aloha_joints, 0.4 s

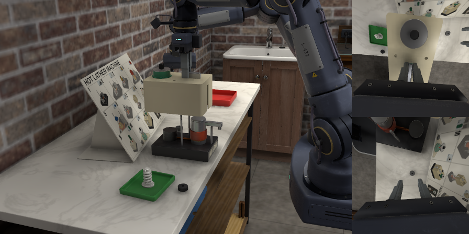R joints -6 43 11 62 -27 81 -87, 582 -153 175, 0 0 -100, 95 30 1, 39. L joints -48 36 -33 66 0 89 20, 491 48 280, 0 0 -100, 0 -100 0, 12. Torso joints 511. Base. Camera 132 1123 555, 32 -88 -34, -94 -34 -3
[-0.843, 0.637, -0.575, 1.152, 0.001, 1.556, 0.341, 0.10, -0.112, 0.749, 0.198, 1.089, -0.475, 1.422, -1.516, 0.36, 0.511, 0.000, 0.000, 0.000]

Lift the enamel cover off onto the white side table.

[-0.744, 0.499, -0.642, 1.251, -0.059, 1.529, 0.158, 0.00, -0.307, 0.674, 0.067, 1.237, -0.372, 1.375, -0.666, 0.58, 0.511, 0.000, 0.000, 0.000]
